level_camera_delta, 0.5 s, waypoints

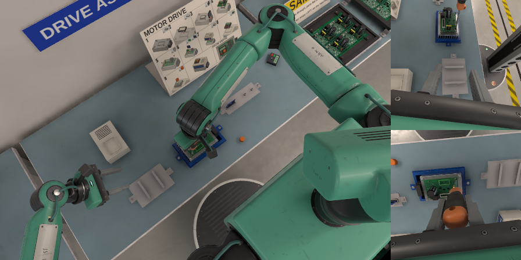R -2 855 269, -1 100 0, -73 -1 -69, 32. L -221 841 146, 64 68 34, 46 1 -89, 48. Base. Camera 1064, 1 94 34, 100 -1 0

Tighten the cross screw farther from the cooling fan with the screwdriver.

R498505501498625500480 L500500500 B500500500
